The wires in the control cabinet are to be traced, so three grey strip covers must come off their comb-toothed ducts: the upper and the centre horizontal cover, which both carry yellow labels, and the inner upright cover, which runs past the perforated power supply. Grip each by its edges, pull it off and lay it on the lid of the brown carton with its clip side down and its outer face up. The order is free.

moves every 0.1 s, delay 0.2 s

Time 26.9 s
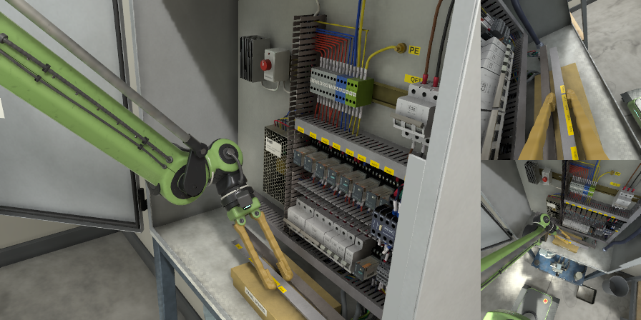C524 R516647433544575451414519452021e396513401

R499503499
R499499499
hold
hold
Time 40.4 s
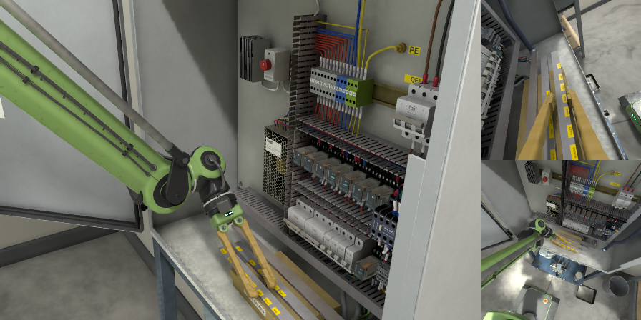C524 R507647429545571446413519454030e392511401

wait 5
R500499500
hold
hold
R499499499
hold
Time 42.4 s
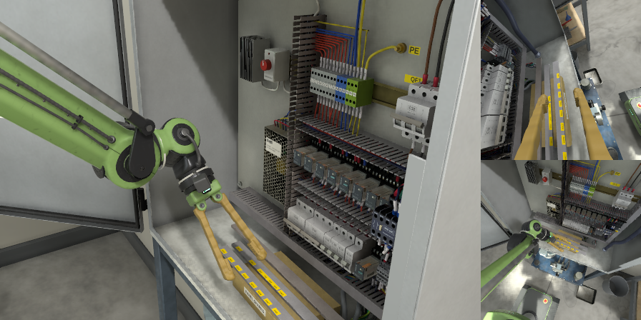C524 R496629425552577463420529448061e363500378

R468478488509493499517
R469480489509493499500
R471481490509493498512
R475484491508494498500
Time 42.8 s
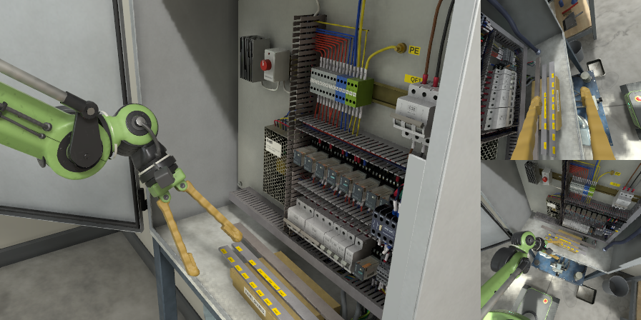C524 R483619420556580479426537445088e340499361

R480487492506496499500
R488492495503497500500
R495496498
hold
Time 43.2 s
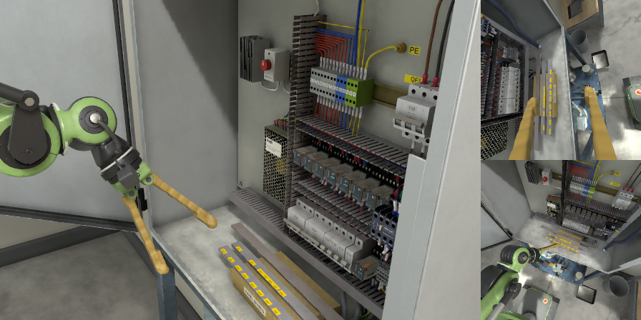C524 R474614417558581492430544443096e324502351

hold
hold
hold
hold
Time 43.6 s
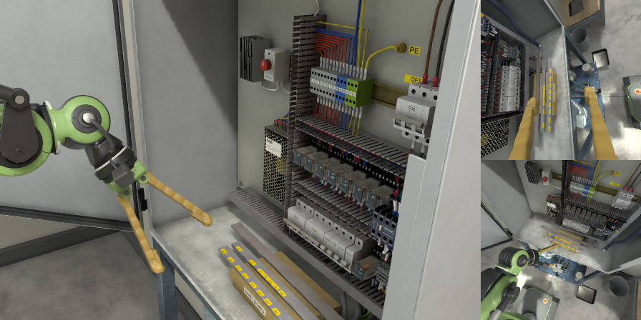C524 R473613417558581492431544443096e324502351

hold
hold
hold
hold
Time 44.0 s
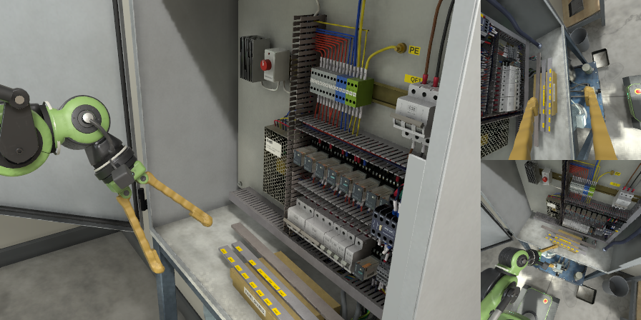C524 R473613417558581492431544443096e324502351

hold
hold
hold
hold
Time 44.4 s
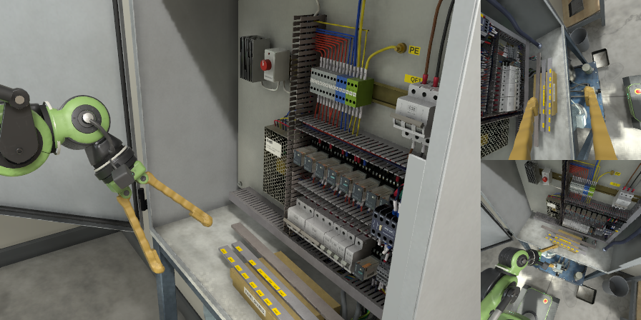C524 R473613417558581492431544443096e324502351

done
